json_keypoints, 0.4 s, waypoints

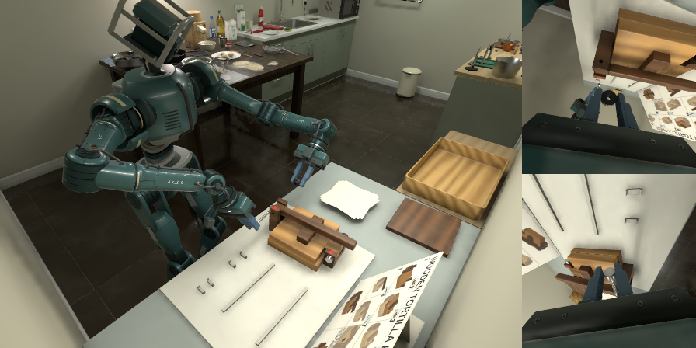R 519 -192 136, 44 29 -85, -90 13 -42, 21. L 583 18 190, -14 -76 -64, 98 -19 0, 26. Base. Camera 850 -778 824, -37 72 -59, 89 46 1
{"right": {"points": [465.8, -226.6, 238.1, 537.4, -194.8, 144.9, 500.6, -189.4, 127.5]}, "left": {"points": [599.7, 108.7, 266.7, 605.0, 13.4, 190.4, 560.1, 22.1, 190.2]}, "base": [0.0, 0.0, 0.000]}

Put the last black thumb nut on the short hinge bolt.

{"right": {"points": [465.5, -226.0, 238.0, 535.1, -194.2, 143.8, 502.4, -189.3, 128.4]}, "left": {"points": [604.1, 109.6, 267.5, 600.6, 14.6, 193.6, 580.8, 17.5, 193.5]}, "base": [0.0, 0.1, 0.000]}
